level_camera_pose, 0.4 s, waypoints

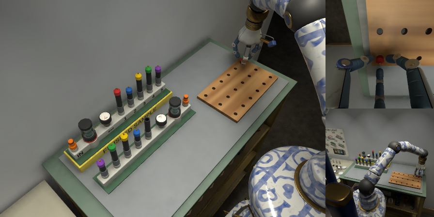R 328 721 866, -1 100 0, -96 -1 -30, 32, tips 0 -25 146, 20 12 146, -21 12 146. Base. Camera 770, -1 77 64, 100 1 0
R582680467499600500404499470032t500500500i500500500m500500500 B500500500

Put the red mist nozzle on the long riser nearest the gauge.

R582683466499600501404499471032t500501500i499500500m501500500
